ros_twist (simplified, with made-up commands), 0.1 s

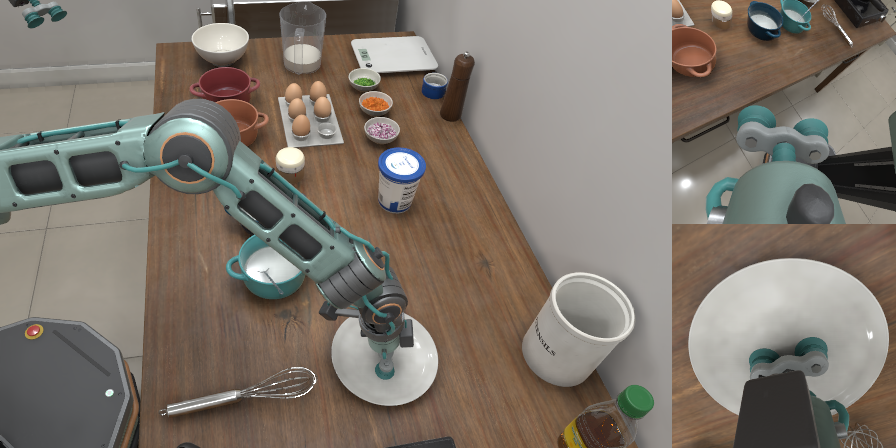R 398 -780 3, 9 -17 -98, -85 -53 2, 0. L 466 41 302, -8 -79 -61, -99 0 14, 40. Camera -40 -915 844, 57 33 -75, 56 -83 6

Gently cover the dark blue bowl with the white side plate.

right_twist: {linear: {x: 0.000, y: 0.001, z: 0.030}, angular: {x: -0.03, y: -0.05, z: 0.00}}
right_gripper: {position: 0.000}
left_twist: {linear: {x: 0.000, y: 0.000, z: 0.000}, angular: {x: 0.00, y: 0.00, z: 0.00}}
left_gripper: {position: 0.040}
